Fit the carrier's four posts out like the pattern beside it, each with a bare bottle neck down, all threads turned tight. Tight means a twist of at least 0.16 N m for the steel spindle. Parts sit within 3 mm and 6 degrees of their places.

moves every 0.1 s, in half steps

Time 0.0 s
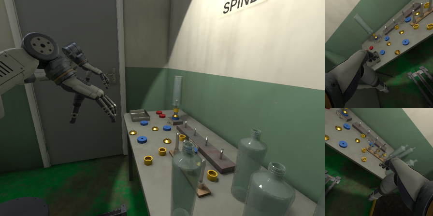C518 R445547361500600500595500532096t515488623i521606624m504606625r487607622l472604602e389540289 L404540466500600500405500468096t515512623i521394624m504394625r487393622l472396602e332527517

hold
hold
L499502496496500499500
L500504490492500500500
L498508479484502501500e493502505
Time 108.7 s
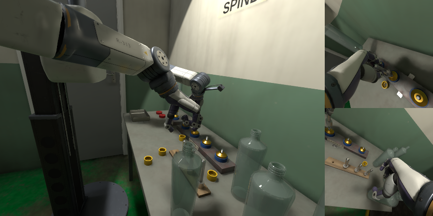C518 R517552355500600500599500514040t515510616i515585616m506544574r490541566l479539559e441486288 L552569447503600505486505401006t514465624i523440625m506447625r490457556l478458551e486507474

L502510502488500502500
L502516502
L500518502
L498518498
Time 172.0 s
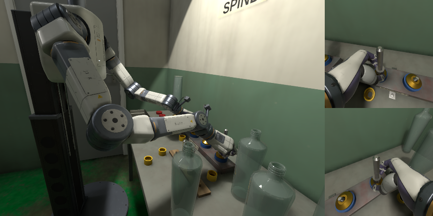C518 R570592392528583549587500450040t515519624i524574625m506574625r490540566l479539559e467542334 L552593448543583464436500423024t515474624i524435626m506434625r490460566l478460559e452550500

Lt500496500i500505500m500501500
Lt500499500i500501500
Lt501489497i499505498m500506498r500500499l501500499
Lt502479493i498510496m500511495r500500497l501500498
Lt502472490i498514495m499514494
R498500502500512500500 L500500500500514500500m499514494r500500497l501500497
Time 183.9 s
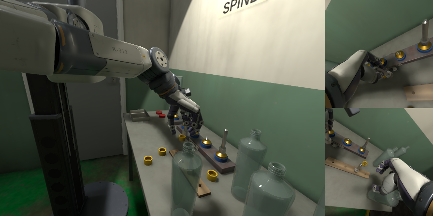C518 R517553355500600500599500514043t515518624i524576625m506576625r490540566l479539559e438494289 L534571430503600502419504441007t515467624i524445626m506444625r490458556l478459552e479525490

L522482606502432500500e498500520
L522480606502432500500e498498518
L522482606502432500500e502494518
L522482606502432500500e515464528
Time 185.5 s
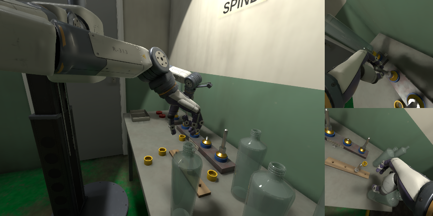C518 R517552355500600500599500514043t515518624i524576625m506576625r490540566l479539559e439494289 L543570475499600505505505400007t515467624i524445626m506444625r490458556l478459552e485507501

hold
hold
hold
L500492500498500498500
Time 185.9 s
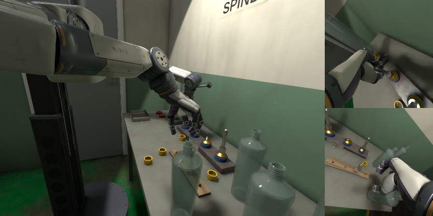C518 R517552355500600500599500514043t515518624i524576625m506576625r490540566l479539559e439494289 L543570475500600505505505400007t515467624i524445626m506444625r490458556l478459552e485507501

L500488500498500496500
L500494500498498496500
L500508500t500490497r500499499l500499499
L500518500
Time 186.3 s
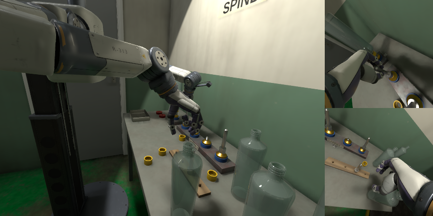C518 R517552355500600500599500514043t515518624i524576625m506576625r490540566l479539559e439494289 L543570475501600504506504400007t515467624i524445626m506444625r490458556l478458551e485507502

L500518500
L500514498
L498512498
hold
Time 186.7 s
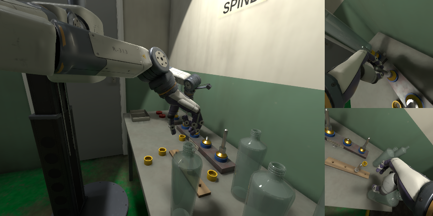C518 R517552355500600500599500514043t515518624i524576625m506576625r490540566l479539559e439494289 L543573475501600504506504400007t514467624i524445626m506444625r490457555l478458551e484509501

hold
hold
R504494504500498500500t500505500i500496500m500495500
R508490508500494500500 L500500500
R520496520500488498500i500496500m500495500
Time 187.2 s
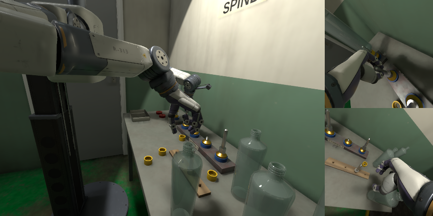C518 R518551356500600500599500515037t515521624i524573625m506573625r490540566l479539559e439495289 L543573475502600504506504400007t514467624i524445626m506444625r490457555l478458551e484509501

R531514533500482498500t501500500i500501500m500499500
R543540547502474498500t501508499i499497500m500496499r500500499l500500499
R549562555502468498500t500502500i500498500m500499500r500500501l500499500
R547580557502466496500t500508499i499496500m500496499r500500499l500500499
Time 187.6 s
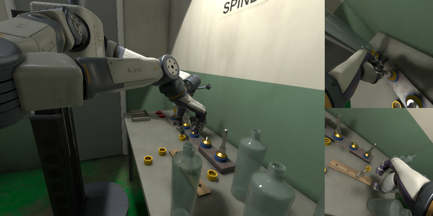C518 R525557364501600501595499530029t515526624i523571625m506569625r490540565l479539559e444512295 L543573475501600504506504400007t514467624i524445626m506444625r490457555l478458551e484509502

R541586553500470496500t500498501i500499501m500500501r500500501l500500501
R531580543500476496500
R523566532500482498500
R516550520502488498500t500498500m500501500
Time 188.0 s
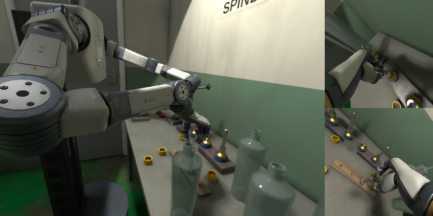C518 R531572372503600501589497546030t515525625i523570626m506569626r490540566l478539560e449524303 L543573475501600504506504400007t514467624i523445626m506444625r490457555l478458551e484509502

R510546512502492498500
R504554506
R500564502
R500568500
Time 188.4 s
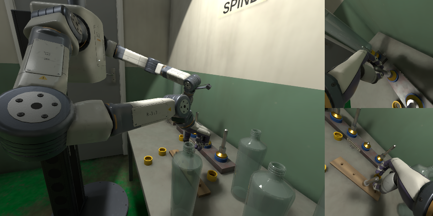C518 R532582374503600502587496549031t515524624i523570626m506570625r490540566l478539560e448528306 L543573475502600504506504400007t514467624i524445626m506444625r490457555l478458551e484509502

R500558500
R500536500
R500516500
hold
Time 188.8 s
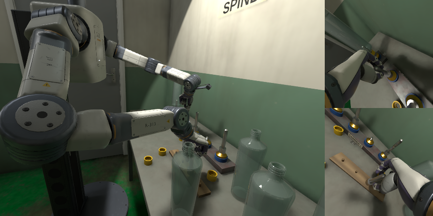C518 R532590374503600502587496549031t515524624i523570626m506570625r490540566l478539560e447532308 L543573475501600504506504400007t514467624i524445626m506444625r490457555l478458551e484509502

hold
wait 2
Rt500505500i500493500m500495500
R500500498
Rt500505500i500493499m500495500
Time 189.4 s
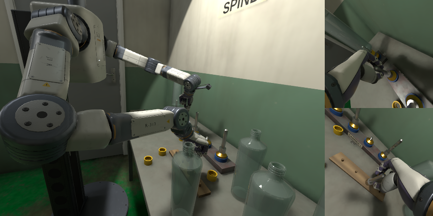C518 R532590374504600502587496549022t515528624i523564626m506566626r490540566l478539560e447532308 L543573475501600504506504400007t514467624i524445626m506444625r490457555l478458551e484509502

Rt500504500i500493499m500494500
Rt500504500i500494500m500495500
Rt500504500i500495500m500494500 Lt502490497i499508497
Rt500504500i500495500m500494500
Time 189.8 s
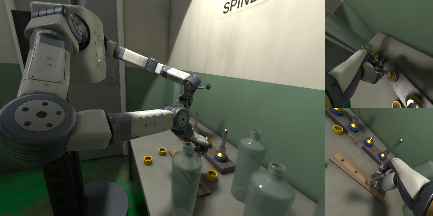C518 R532590374504600502587496549012t515532625i524558626m506560626r490540566l478539560e447531308 L543573475501600504506504400007t515467624i524445626m506444625r490457555l478458551e484509502

Rt500505500i500499500m500494500
Rt499500500m500494500
Rt500504499i499497499m500498499
Rt500508497i499494498m500497497r500500498l501500498
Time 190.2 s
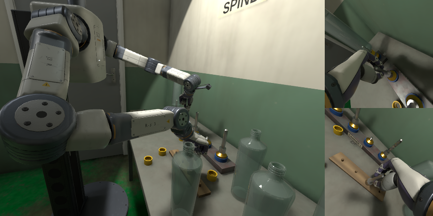C518 R532590374504600502587496549010t515532625i524557626m506557626r490540566l478539560e447531308 L543573475501600504506504400007t515467624i524445625m506444625r490457555l478458551e484509502

R500490500t501510497r500500497
R500472500t500510497i499494498m500496498l501500497
R502450500r500500497l501500497
R504434502500498500500t501511497i499493498m499495498r500500497
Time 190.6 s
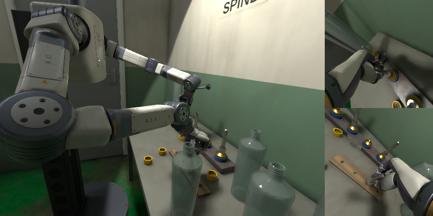C518 R532586374504600502587496549009t515533624i524556626m507557625r490540563l479539557e448530307 L543573475501600504506504400007t515467624i524446625m506444625r490457555l478458551e484509502

R506436510500492500500t501512497m499494498l500500498
R512452518500488500500t502513496m499494497r500500497l500500498
R518472526500482500500l500500498
R523482536500476500500r500501497l500501498
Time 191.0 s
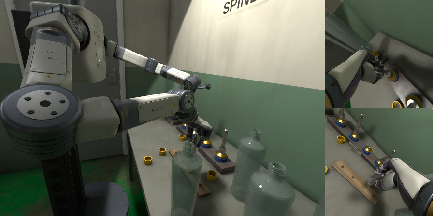C518 R535576377503600502582496556007t515534624i525556626m506556625r490540560l479539554e452527306 L543573475501600504506504400007t515467624i524446625m506444625r490457555l478458551e484509502

R531484549500466500500
R541480565500456500500
R551476577500446500500i498493497r500501498l500501498
R556472587500440500500
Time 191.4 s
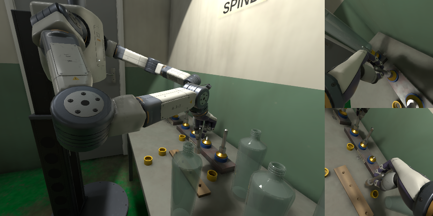C518 R542573390502600503563496578007t515534624i524556626m506556625r490541557l478541552e463529314 L543573475501600504506504400007t515467624i524446625m506444625r490457555l478458551e484509502

R560470591500436500500
R560470593500436500500
R558470589500438500500m500495498r500501499l500501500
R554472585500440500500
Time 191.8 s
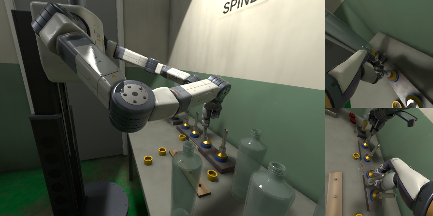C518 R553568407500600503527497596007t515534624i524556626m506556625r490542556l478542551e481527332 L543573475501600504506504400007t515467624i524446625m506444625r490457555l478458551e484509502

R549476575500448498500
R539480561502458498500
R529488545500468498500
R521496532500476500500
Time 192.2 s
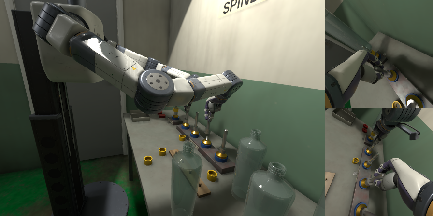C518 R560565418500600504500496600007t515534624i524556626m506556625r490542556l478542551e493522350 L543573475501600504506504400007t515467624i524446625m506444625r490457555l478458551e484509502

R514512520500484500500
R508530512
R502536504
hold
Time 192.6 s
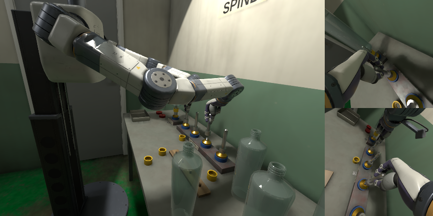C518 R562569420499600504495496600007t515534624i524556626m506556625r490542556l478542551e495521357 L543573475501600504506504400007t515467624i524446625m506444625r490457555l478458551e484509502

R500506498500500498500
hold
hold
R500506500
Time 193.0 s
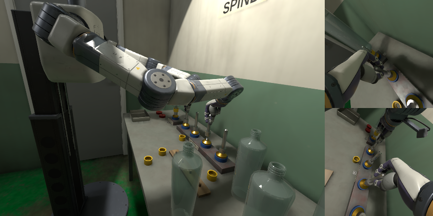C518 R562570420500600504495496600007t515534624i524556626m506556625r490542556l478542551e495522357 L543573475501600504506504400007t515467624i524446625m506444625r490457555l478458551e484509502

R500514498502500502500
R500520498
R500518498
R500516500
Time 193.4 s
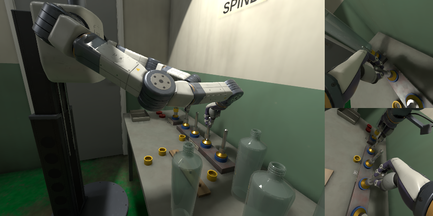C518 R562573420499600505495495600007t515534624i524556626m506556625r490542556l478542551e495522358 L543573475501600504506504400007t515467624i524446625m506444625r490457555l478458551e484509502

R500516500
Lt503489497i497507497
R500504500
R500500500
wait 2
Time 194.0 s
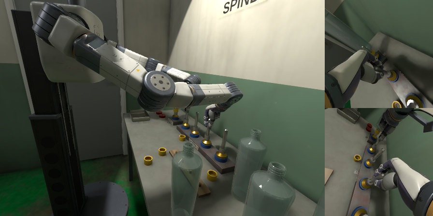C518 R562575420499600505495495600007t515534624i524556626m506556625r490542556l478542551e494523359 L543573475501600504506504400007t515467624i523445625m506444625r490457555l478458551e484509502

R500500498500526500500t502516495i497490497m500492497 L500500498502528502500t503485495i498509496m500506497
R500500498500556500500t502517494i497489496m500492496 L500500496504558504500t503484495i498510496m500507497
R498500496500584498500t502518494 L498500496504584502500e489476566
R498500498500594498500 L498500498502594500500i498511496
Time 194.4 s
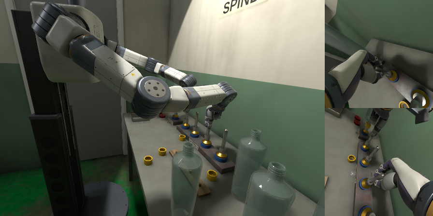C518 R562575420501600504523495597007t515534624i524556626m506556625r490542556l478542551e490528351 L543573475501600505477505403007t516466624i523444626m506444625r490457555l478458551e483507508

R498500498500600500500e455538457 L498500500500600500500
R498500500500600500500 L498500500500600500500
R500500500500602500500 L498500500500600500500e466466583
R500500500500608500500 L498500500498606500500
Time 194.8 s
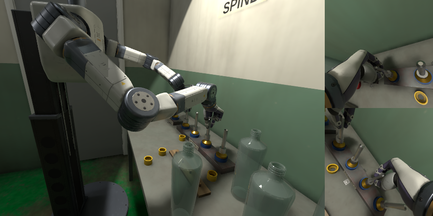C518 R561575420504600503577495564007t515535624i524556626m506557625r490542556l478542551e482535346 L543573475504600504423506437007t517466624i523444626m506444625r490457555l478458551e478501524

R500500500500618500500 L500500500498616502500t500485495e454460585
R500500500498624500500 L498500502498622502500
R500500500498624500500 L498500502500622500500e463452559
R500500500498616500500 L498502502500614500500
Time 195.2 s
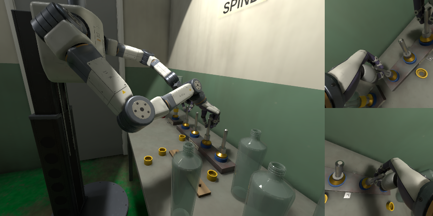C518 R562575420505600501600495493007t515534624i524555626m506557625r490542556l478542551e479542360 L543573475504600500400504508007t517466624i523444626m506444625r490457555l478458551e469494538

R500498500498596500500 L498502500498594500500
R500498500498572500500 L500500500498568500500e516432490
R500498500498540500500e509494544 L500500502498536500500
Lt499486495
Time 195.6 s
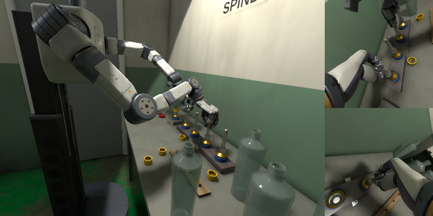C518 R562575420505600498586495448007t514534624i524555626m506557625r490542556l478542551e481543375 L543573475505600497415505552007t516466624i523444626m506444625r490457555l478458551e471482538

Rt505518494
hold
R498500500t504516495i498491497m499493497 Lt499487496i498511496
R500502500500488502500t501507498i499496499m500497499 L500508500500492500500t500494498i499505498m500503498
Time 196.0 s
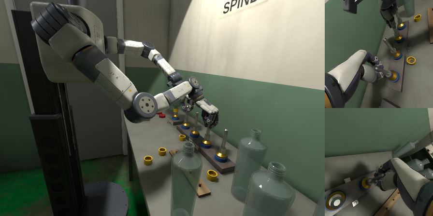C518 R562575420505600498584495446007t515534624i524555626m506556625r490542556l478542551e481542375 L543573475504600497416505555007t516466624i524444626m506444625r490457555l478458551e471481538

R500504500500470500500t500499500i500501500m500501500 L500516500500480500500t500501500i500499500m500499500
R500504498500442500500t500497500i500502500m500503500 L498518500500460502500t500502500i500497500m500497500
R500504498500416500500t499496500i500504500m500505500 L498516500502440502500t500504500i500495500m500495500
R500500498500396508500t499490500i500513500m500512500r500498502l500499501e502486400 L502502500502424506500t500510500i501487500m500489500r500502502l500501501
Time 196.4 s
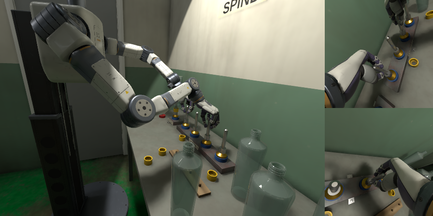C518 R562576420505600499597495475013t515531625i524558626m506559625r490542556l478542551e479543366 L542576475504600498407504536012t516468624i524441626m506440625r490457555l478458551e469490539

R500492498500384516500t500491500i499512499m500510500r500498506l501498505 L504488500504416514500t500507500i500487499m500489499r500502506l501502505
R502484498496378522500t500496500i499508499r500500505l500499503 L506482498502412522500i500492499m500492500r500501505l500502504e535508455
R504484500494376524500m500501500r500499504l501498505 L506486498500412526500i499499499m500498500r500501503l501502504e541498447
R506488502488376524500r500500502l501499504 L506492502496412526500i500502500r500500505l501501504e537500449
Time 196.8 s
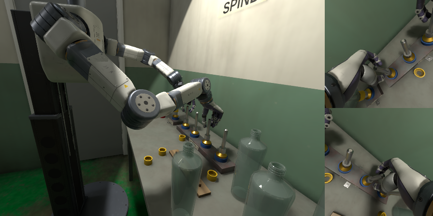C518 R561574420494600495587508548030t515524625i523569625m506569625r490541561l478540555e485535353 L543574475493600498402493482030t516475624i524430625m506430625r490459561l478460555e473494533

R504490504484376522500r500500502 L506492504492412524500m500502500l501501504e533504451
R502490508480376516500r500500502l500500502 L504492504488414522500r500500504e525508458
R498490506478374512500r500500502l500500502 L502492504486414522500r500500502e521514460
R498492506476374506500r500500502 L502494504482416520500l500500501e515512470
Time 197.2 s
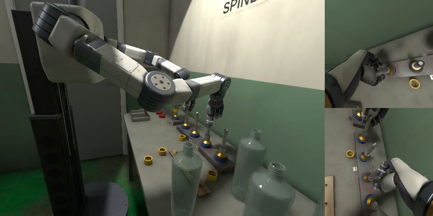C518 R562573420494597476525525594029t515525625i523569625m506568625r490541564l479539559e496522361 L543572475483597483429476434028t516475624i524432625m506432625r490460565l479461559e478495525

R496492504476376500500r500500502 L500494504480416516500
R494494504476376494500 L500494506478414512500
R492492502476376490500 L498494506478414510500
R492494500482376490500 L496496504482414506500
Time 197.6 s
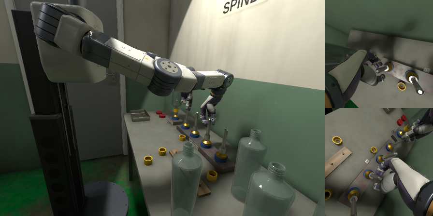C518 R562571420521592466453540579029t515525625i523569625m506568625r490541566l479539560e500513373 L543571475490592462476461411028t516475624i524432625m506432625r490460566l478461560e479499523

R494498494492376494500 L494498502490416502500e500510496
R496500492498378498500 L494500500496416500500
R498502490500376500500 L494500498500414500500
R498500492500376500500 L494500498500414500500
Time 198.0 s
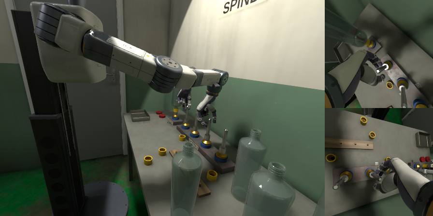C518 R562571420543590490413544521029t515525625i523569625m506568625r490541566l479539560e501511374 L543570475512590458526456414028t516475624i524432625m506432625r490460566l478461560e479501522

R500500492500376502500 L496500498500414500500
R502500494500400502500 L500498490500434500500e492556476
R502500496500432500500 L500498490500456500500e479602462
R502500498500460500500 L498500498500472500500t499500500e469614457
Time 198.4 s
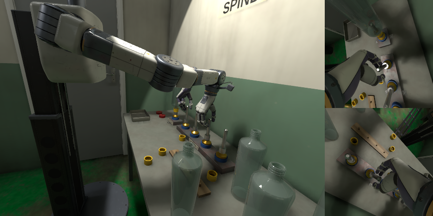C518 R562571420540590518418544463029t515525625i523569625m506568625r490541566l479539560e502510372 L543570474529590467560456433028t516475624i524432625m506432625r490460566l478461560e478511517

R500500498500470500500 L498504508500476500500e471590461
R500500500500478500500 L498504508500482500500e483556470
R500500500500488500500 L498502504502490500500
L500500500
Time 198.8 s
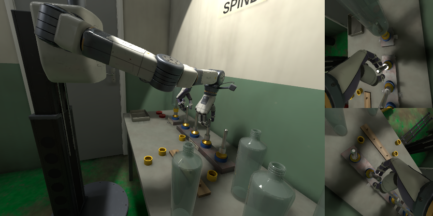C518 R562571420537590524425544451029t515525625i523569625m506568625r490541566l479539560e502510371 L543571475532590471568457441028t515475624i524432625m506432625r490460566l478461560e474523511

R500500500
hold
Rt500506500i500496500m500495500 Lt500496500i500504500m500504500
hold
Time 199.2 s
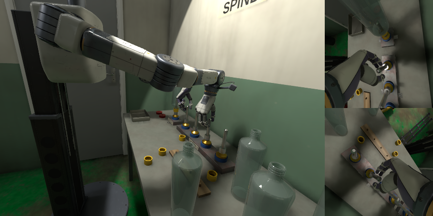C518 R562571420536590524425544451029t515525625i523569625m506568625r490541566l479539560e502510371 L543571475533590472568457441028t515475624i524432625m506432625r490460566l478461560e474523511

Rt500506500m500495500 Li500504500m500504500
Rt500505500i500496500m500495500 Lt500497500i500504500m500504500
Rt500505500i500496500m500495500 Lt500497500i500504500m500504500
Rt500505500m500500499 Li500504500m500504500
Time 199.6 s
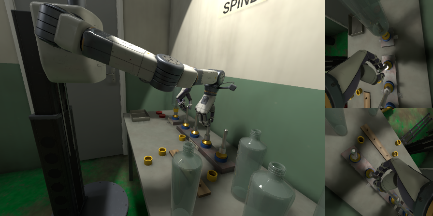C518 R561571420536590524425544451016t515532625i523563625m506563626r490541566l479539560e502510371 L543570475533590472568457441017t515470624i524438625m506437625r490460566l478461560e474523511

Rt500500499i500496500m500500499 Lt500497500i500505500m500499500
Rt500500499i500496500 Lt500497501i499505500
Rt500507498i500499499m500496499 Li499500500
Rt501514496i499497498m500493498r500500498l500500498 Lt500498499i499502499m500503499
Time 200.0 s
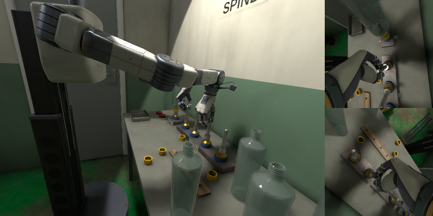C518 R561571420536590524425544451015t515532624i524560625m506563625r490541566l479539560e502510371 L543570475533590472568457441014t515468625i524440626m506437625r490460566l478461560e474523511

Rt502516496i499496498m500493498r500500497l501500497 Lt501494497i499504498m500506498r500500498l501499498
Rm500492497 Lt501490496i499507498m500507498r500500497
R500500500500504500500t501513496r500500497l501501497 L500500498498506500500l501499497
R500502502500532500500t501515496i499495499m499491497r500500497 L502500500498532500500r500500497l501500497
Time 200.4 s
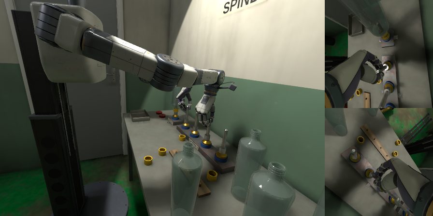C518 R561571420536590524424543451013t515534624i523560625m507563626r490540563l479539557e502510371 L543571475532590472568457440013t515467624i524441625m506438625r490460563l479460557e474523511

R500502504500568498500t501517494i499494498m499490496l500500498 L504500502498566498500t501489497m500507498r500500497
R500502506500602498500t502518494m499489496r500500497l500500498 L508500502500600498500t500488496i499506498l500500498
R500502508500622498500i499493498l500500498e498506512 L510500502500620498500t499486496i499507498m500508497r500500497l500500498
R502502508500632500500r500501497l500501498 L510500500500632500500t499486495i498508497l500500498
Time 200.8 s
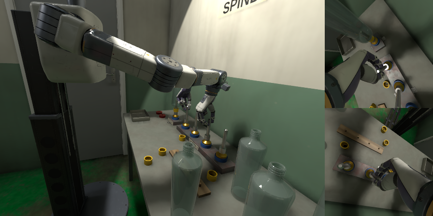C518 R561571420543590500410543498012t515534624i523560625m506563626r491540559l479540554e501511375 L543571475512590459526457414012t517467624i524441625m506438625r490460560l479460555e474521516

R504500508500636498500i499494498l500501498 L510500498500634500500r500499497l500499498e497468536
R506502506500636498500 L510500496500634500500l500499498e499466532
R506500506500636498500r499501498l500501498 L508500494498634500500
R508500504500636498500 L506498494498634500500r500499498l500499498
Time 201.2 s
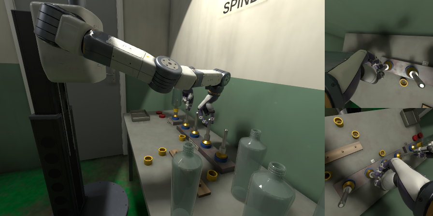C518 R562571420528590467441543568012t515535624i524560625m506563626r490541557l479541552e501512375 L543571475476590464452457424012t517467624i524441625m506438625r490459558l479459552e474515521

R510500502498636498500 L506498492498634500500
R510500500498636498500 L504498492498634500500
R510500500498636498500 L502498490498634500500t497492498i499505499m500506498r499498499e504482506
R508500498498636500500 L500498490498634500500e506482502
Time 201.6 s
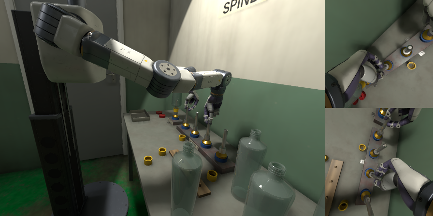C518 R562571420497590457505543590012t516535624i524561625m506562626r490542556l478542551e499516372 L543571475457590490413456478011t516467624i524441625m506439625r490458556l478459551e474512523

R508500496500636500500 L498498492500634500500e508484496
R508500494498636500500 L496500492500634500500e508490490
R506500492498638500500 L494500494500634500500e510492486
R504500492498636500500 L494500496498634500500
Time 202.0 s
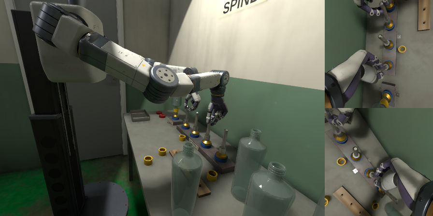C518 R562571420462590479578543546012t516535624i524560625m505562626r490542556l478542551e497520368 L543571474468590529432456559012t515467624i524441626m505439626r490457556l478459551e476509521

R502500492498636500500t500517495i498493498r500501500e492516496 L492500498500634502500t498491497
R502500492498636502500e494512504 L492498500500634502500
R500500492500638502500 L492498500502634500500t498489496i499505498m501506497
R498500492500638502500 L492500502500634500500t498491497
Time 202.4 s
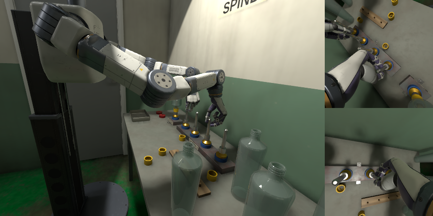C518 R562571420460590515585543470012t514534625i523560625m505562626r490543556l478542551e495523367 L543571474501590543501457590012t515467624i524441626m505438626r490457556l478459551e478509518

R494500492500636502500 L494498504500634500500t498489497
R494500494500636504500e498504526 L494498506502634502500t498488496i499506498m500508497e510484486
R492500496500636504500e512480512 L496498508502634502500t498490497m500507497
R492500498500636504500t503519493e520464504 L496498508502634500500t498488496m500508496
